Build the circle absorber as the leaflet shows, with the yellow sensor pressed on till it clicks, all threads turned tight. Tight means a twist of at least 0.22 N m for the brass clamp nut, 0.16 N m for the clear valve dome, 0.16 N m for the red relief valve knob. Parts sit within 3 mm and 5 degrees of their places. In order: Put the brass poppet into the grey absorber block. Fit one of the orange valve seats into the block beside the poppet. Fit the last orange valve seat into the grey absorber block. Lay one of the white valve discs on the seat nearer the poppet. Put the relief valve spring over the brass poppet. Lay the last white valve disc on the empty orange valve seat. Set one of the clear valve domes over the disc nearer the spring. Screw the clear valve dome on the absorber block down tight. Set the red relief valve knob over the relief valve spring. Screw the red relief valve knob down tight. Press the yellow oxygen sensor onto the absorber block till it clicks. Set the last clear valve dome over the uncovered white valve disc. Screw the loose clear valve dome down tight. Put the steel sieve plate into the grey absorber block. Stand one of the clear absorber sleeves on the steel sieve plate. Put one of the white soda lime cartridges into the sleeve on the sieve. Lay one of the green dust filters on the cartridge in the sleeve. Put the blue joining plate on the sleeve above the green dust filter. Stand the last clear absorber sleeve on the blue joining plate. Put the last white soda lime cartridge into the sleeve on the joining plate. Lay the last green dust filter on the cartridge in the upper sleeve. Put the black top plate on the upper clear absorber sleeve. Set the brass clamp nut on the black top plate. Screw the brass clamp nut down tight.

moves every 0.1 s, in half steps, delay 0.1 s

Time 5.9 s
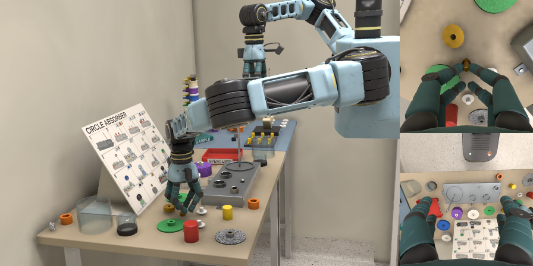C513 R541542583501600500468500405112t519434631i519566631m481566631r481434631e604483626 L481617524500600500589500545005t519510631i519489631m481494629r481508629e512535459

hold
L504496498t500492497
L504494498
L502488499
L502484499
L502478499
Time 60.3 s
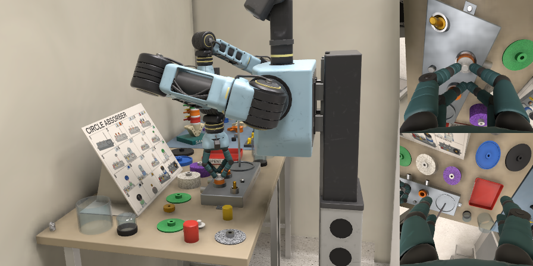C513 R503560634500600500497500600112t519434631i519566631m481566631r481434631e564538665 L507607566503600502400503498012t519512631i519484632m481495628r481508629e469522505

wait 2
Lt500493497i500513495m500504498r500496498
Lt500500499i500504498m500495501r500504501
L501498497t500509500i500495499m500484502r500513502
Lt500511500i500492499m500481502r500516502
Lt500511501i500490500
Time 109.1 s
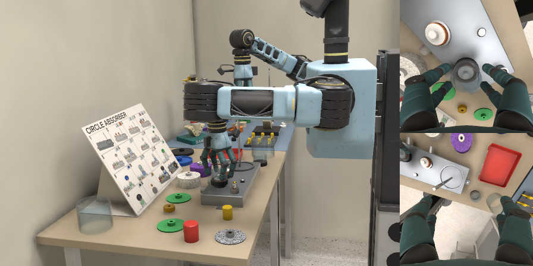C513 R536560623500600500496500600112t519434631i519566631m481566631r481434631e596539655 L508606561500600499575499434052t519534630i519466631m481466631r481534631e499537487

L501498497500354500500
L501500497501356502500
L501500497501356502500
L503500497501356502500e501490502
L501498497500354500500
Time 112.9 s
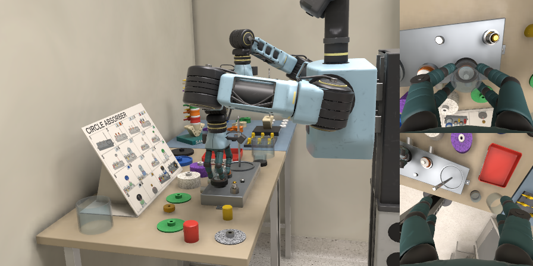C513 R536560623500600500496500600112t519434631i519566631m481566631r481434631e596539655 L508606561500600500460499408033t519524630i519475631m481474631r481525631e500529488

Lt500493498r500486496
Lm500513496r500485495
Lt500492498i500514496
L501498497500508500500i500515496m500514496
L501498497500546500500r500484495
L501498497500590500500i500516496m500515496
L501498497500624500500t499492498
L501498497500640500500t499490497i500518494m500517495r500482494
L501498497500644500500i500519494m500518495r500481494
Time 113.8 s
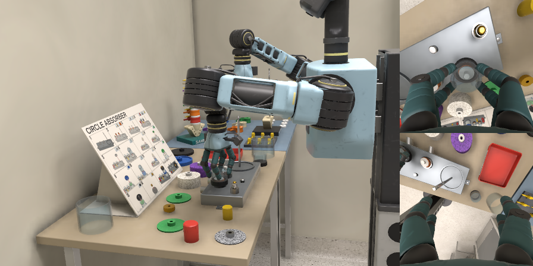C513 R536560623500600500496500600112t519434631i519566631m481566631r481434631e596539655 L508606561500600500421500439033t519524630i519475631m481475631r481525631e499531488

L501498497500646500500
L504498498500646500500
L503498497500646500500
L503498497500644500500e499504498
L503498497500644500500
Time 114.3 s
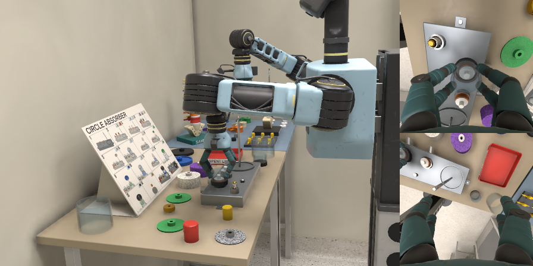C513 R536560623500600500496500600112t519434631i519566631m481566631r481434631e596539655 L508606561500600499407500538033t519524630i519475631m481475631r481525631e499533487

L503498497500644500500
L503498497502646499500
L503498497502646499500
L503498497502646499500
L503498497501646502500
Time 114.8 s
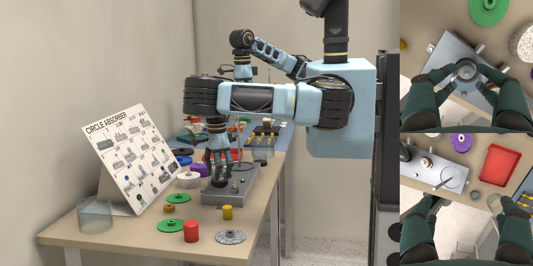C513 R536560623500600500496500600112t519434631i519566631m481566631r481434631e596539655 L508606561501600500486500599033t519524630i519475631m481475631r481525631e499535487

L503498497501644502500
L503498497501644502500
L503498497500644500500
L503498497500646500500e500500500
L503498497500646500500
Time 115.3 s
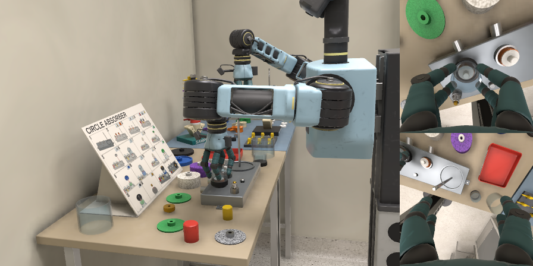C513 R536560623500600500496500600112t519434631i519566631m481566631r481434631e596539655 L508606561500600500571500570033t519524630i519475631m481475631r481525631e499536487

L503498497500646500500
L503498497500646500500
L501498497500644500500
L500498496500644500500
L500498496500644500500
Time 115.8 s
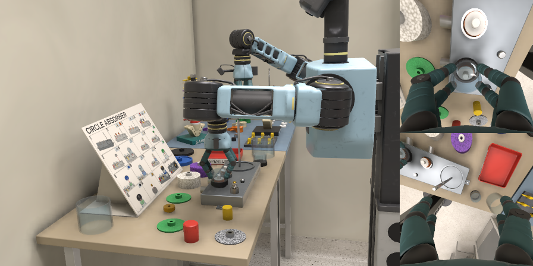C513 R536560623500600500496500600112t519434631i519566631m481566631r481434631e596539655 L508606562500600500593500464033t519524630i519475631m481475631r481525631e498537487

L501498497500646500500
L501498497500646500500
L501498497500638500500
L501498497500598500500
L501498497500554500500
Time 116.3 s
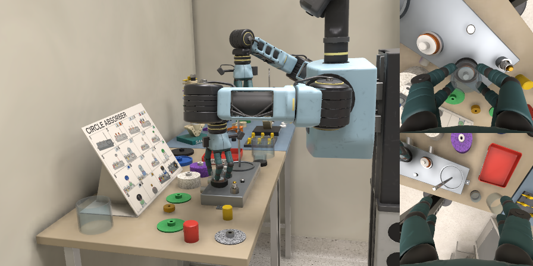C513 R536560623500600500496500600112t519434631i519566631m481566631r481434631e596539655 L508606561500600500519500402033t519524630i519475631m481475631r481525631e498538486

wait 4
Lt500495499i500510498m500509498r500490498
Lt500499500i500499500m500499500r500501500
Lt500502500i500498500m500498500r500502500
Lt500504500i500496500m500496500r500504500
Lt500508500i500493500m500493500r500507500
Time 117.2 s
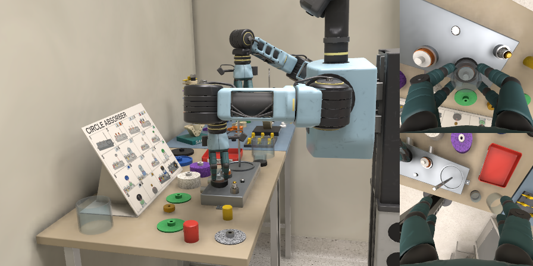C513 R536560623500600500496500600112t519434631i519566631m481566631r481434631e596539655 L508606561500600500504500400037t519526631i519473631m481473631r481527631e498538486

Lt500509500i500492500m500492500r500508500
Lt500506500i500494500m500495500r500505500
Li500497500
L501500497500476500500
L501500497500432500500t500500501
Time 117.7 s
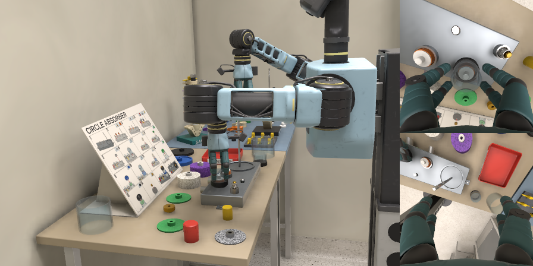C513 R536560623500600500496500600112t519434631i519566631m481566631r481434631e596539655 L508606561500600500506500400052t519534630i519466631m481466631r481534631e498538486

L501500497500390500500e501492502
L501498497500366500500
L501498497500358500500
L503498497500356500500
L503500497500354500500
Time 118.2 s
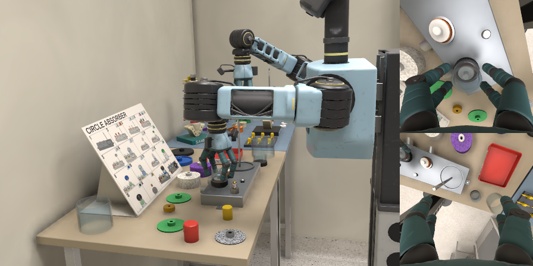C513 R536560623500600500496500600112t519434631i519566631m481566631r481434631e596539655 L508606561500600499581500442052t519534631i519466631m481466631r481534631e499537487

L503500497500354500500
L501500497500354500500
L501498497500356500500
L501498497501356502500e501492502
L501498497501356502500
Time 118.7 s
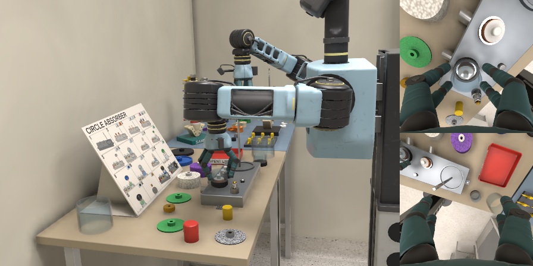C513 R536560623500600500496500600112t519434631i519566631m481566631r481434631e596539655 L508606561500600499595500531052t519534631i519466631m481466631r481534631e499537487

L501500497501356502500
L502498499500354500500
L501500497500354500500
L501498497500354500500
L503500497500356500500e502488504
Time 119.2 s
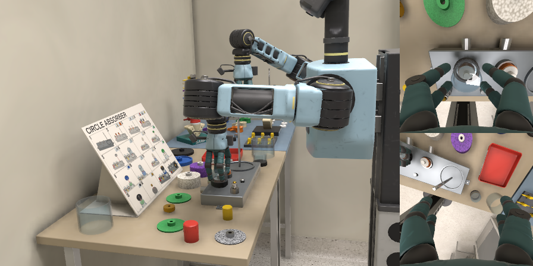C513 R536560623500600500496500600112t519434631i519566631m481566631r481434631e596539655 L508606561500600500510500599052t519534631i519466631m481466631r481534631e499535487

L503498497500356500500
L504500498500356500500
L502498499500356500500
L502500499500354500500
L501498497500354500500
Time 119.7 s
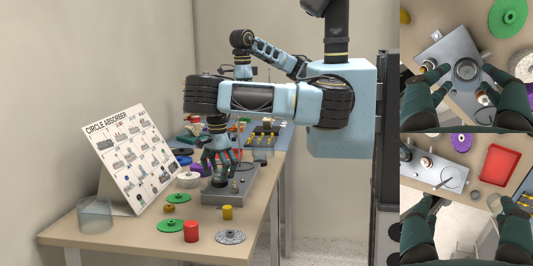C513 R536560623500600500496500600112t519434631i519566631m481566631r481434631e596539655 L508606561500600500420500560052t519534631i519466631m481466631r481534631e499533487

L501500497500354500500
L501498497500356500500
L501500497500356500500
L501498497500356500500
L501498497500356500500
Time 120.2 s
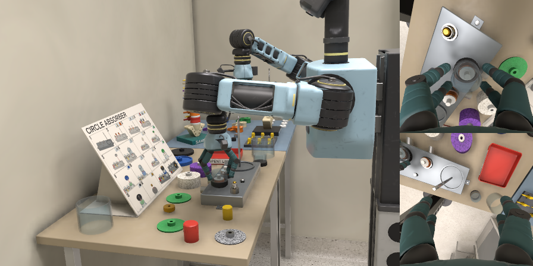C513 R536560623500600500496500600112t519434631i519566631m481566631r481434631e596539655 L508606561500600500408500461052t519534631i519466631m481466631r481534631e499532488

L501498497500354500500e503486507
L501500497500380500500
L503500497500424500500
hold
L501498497
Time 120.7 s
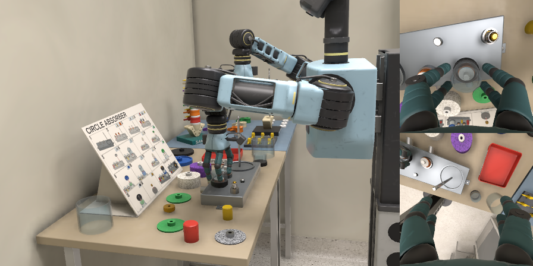C513 R536560623500600500496500600112t519434631i519566631m481566631r481434631e596539655 L508606561500600500458500409052t519534631i519466631m481466631r481534631e500530488

Lt500489500i500511500m500511500r500489500
Lt500496499i500505499m500505499r500495499
Lt500496500i500504500m500504500r500496500
Lt500495500i500505500m500505500r500495500
Lt500495500
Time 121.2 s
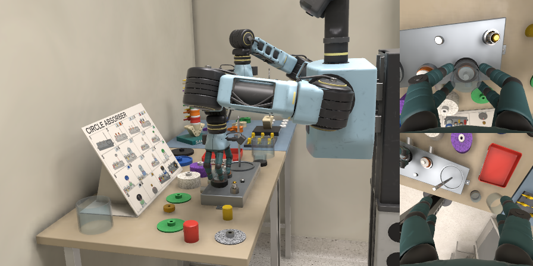C513 R536560623500600500496500600112t519434631i519566631m481566631r481434631e596539655 L508606561500600500459500409040t519528631i519472631m481472631r481528631e500530488

Lt500495500
Lt500497499i500505499m500505499r500495499
Lt500492497i500513496m500513496r500487496
Lt500487496i500520494m500520494r500480494
Lm500521493r500480493
Li500519494m500520494
Li500519494m500519494
Lr500481494
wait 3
L501498497500524500500
L501498497500568500500
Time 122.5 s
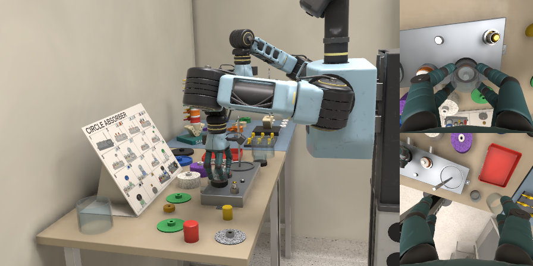C513 R536560623500600500496500600112t519434631i519566631m481566631r481434631e596539655 L508606561500600500459500409033t519524631i519474631m481475631r481525631e500530488

L501498497500610500500
L503498497500634500500
L503498497500642500500
L503500497500644500500
L503498497500644500500
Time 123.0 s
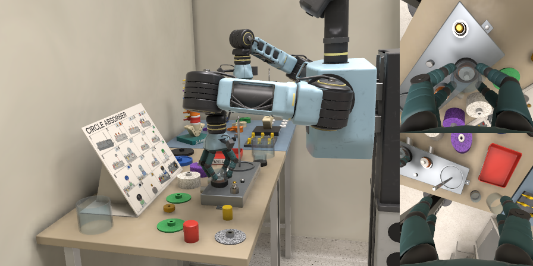C513 R536560623500600500496500600112t519434631i519566631m481566631r481434631e596539655 L508606561500600500403500476033t519524631i519474631m481475631r481525631e499532488

L503498497500646500500
L503498497500646500500
L503498497500646500500
L503498497502644499500
L503498497502644499500e500500500
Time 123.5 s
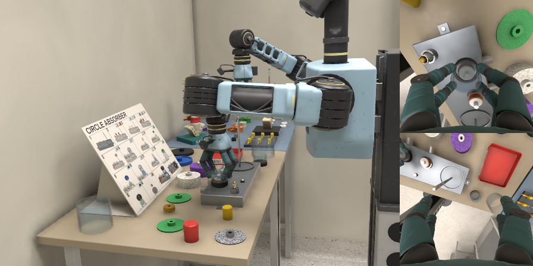C513 R536560623500600500496500600112t519434631i519566631m481566631r481434631e596539655 L508607561500600499430501572033t519524631i519475631m481475631r481525631e499534487

L503498497500644500500
L503498497501646502500
L503498497501646502500
L503498497502646499500
L503498497500644500500
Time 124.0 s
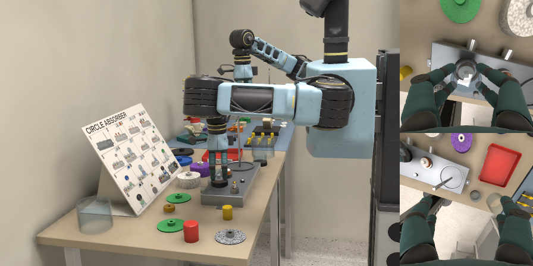C513 R536560623500600500496500600112t519434631i519566631m481566631r481434631e596539655 L508607561500600500527500596033t519524631i519475631m481475631r481525631e499535487

L501498497500644500500
L501498497500646500500
L501498497500646500500
L501498497502646499500
L501498497502644499500
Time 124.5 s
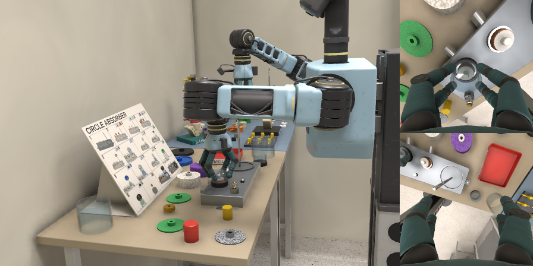C513 R536560623500600500496500600112t519434631i519566631m481566631r481434631e596539655 L508607561500600499594500535033t519524631i519475631m481475631r481525631e499536487

L501498497502644499500
L501498497500644500500
L501498497500646500500
L501498497500646500500e501496502
L501498497500646500500
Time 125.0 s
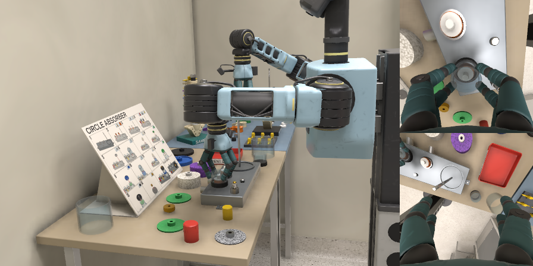C513 R536560623500600500496500600112t519434631i519566631m481566631r481434631e596539655 L508607561500600499578500437033t519524631i519475631m481475631r481525631e498538487

L501498497500644500500
L501498497500620500500
L501498497500576500500
hold
hold
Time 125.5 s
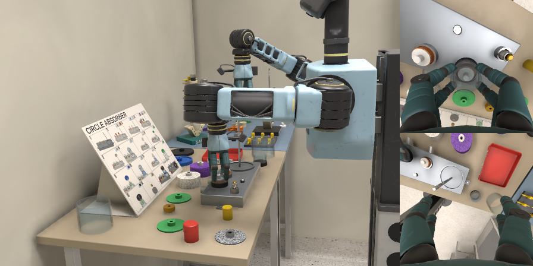C513 R536560623500600500496500600112t519434631i519566631m481566631r481434631e596539655 L508607561500600500505500400033t519524631i519475631m481475631r481525631e498538487

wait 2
Lt499492498i501515496m501514496r501485496
Lt500497500i500505499m500505499r500495499
Lt500501500i500499500m500499500r500501500
Lt500503500i500497500m500497500r500503500
Lt500505500i500495500m500495500r500505500
Lt499509500i500492500m500492500r500508500
Lt499509500m500492500
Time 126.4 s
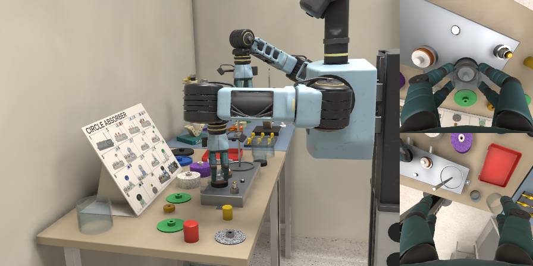C513 R536560623500600500496500600112t519434631i519566631m481566631r481434631e596539655 L508607561500600499504499400043t519529631i519470631m481470631r481530631e498538487

Lt499505500i500496500m500496500r500504500
hold
hold
L501500497500492500500
L501500497500454500500
L501500497500410500500
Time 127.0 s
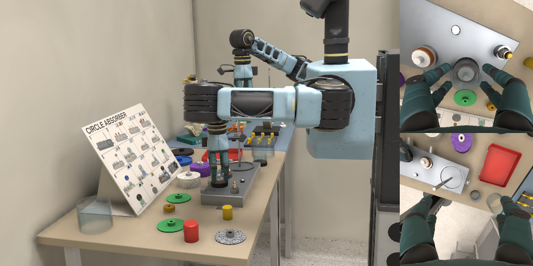C513 R536560623500600500496500600112t519434631i519566631m481566631r481434631e596539655 L508607561500600499511499401052t518535631i519466631m481466631r481534631e498538487

L503498497500376500500
L503498497500362500500
L501498497501356502500
L501500497501356502500
L501500497501354502500e501492502
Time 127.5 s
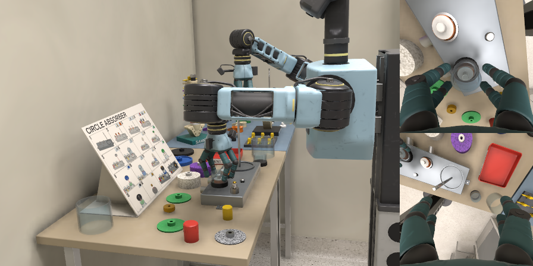C513 R536560623500600500496500600112t519434631i519566631m481566631r481434631e596539655 L508607561500600499587500451052t518534631i519466631m481466631r481534631e498538487

L501500497500356500500
L502498499500354500500
L502498499500356500500
L502498499501354502500
L501498497501356502500
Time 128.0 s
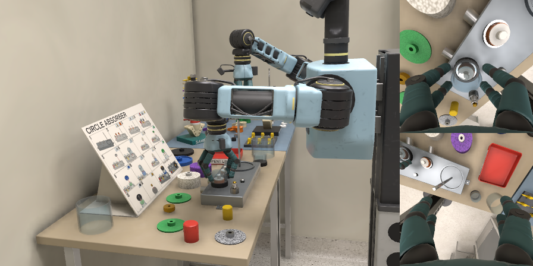C513 R536560623500600500496500600112t519434631i519566631m481566631r481434631e596539655 L508607561500600499586500550052t518534631i519466631m481466631r481534631e499536487

L503498497501356502500
L501498497500356500500
L501500497500354500500e501492502
L501500497500354500500
L501500497500354500500
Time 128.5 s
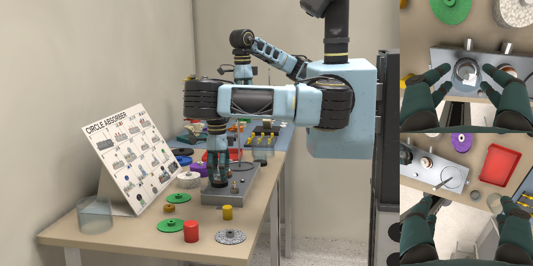C513 R536560623500600500496500600112t519434631i519566631m481566631r481434631e596539655 L508607561500600500500500600052t518534631i519466631m481466631r481534631e499535487

L503500497500356500500
L503498497500356500500
L501498497500356500500
L502498499500354500500
L502500499500354500500e503490505
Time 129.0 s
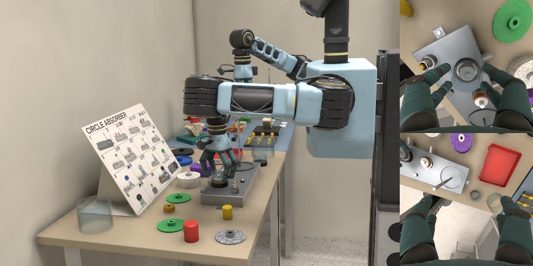C513 R536560623500600500496500600112t519434631i519566631m481566631r481434631e596539655 L508607561500600500414500551052t518534631i519466631m481466631r481534631e499534487

L502500499500354500500
L501498497500356500500
L503498497500356500500
L501498497500356500500
L501500497500356500500
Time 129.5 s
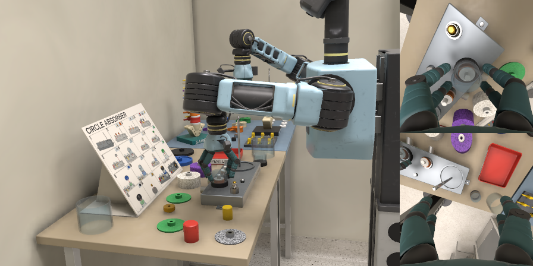C513 R536560623500600500496500600112t519434631i519566631m481566631r481434631e596539655 L508607561500600500413500451052t518534631i519466631m481466631r481534631e499532488

L501500497500362500500
L501500497500402500500
L501498497500446500500
hold
Lt500494500i500506500m500506500r500494500
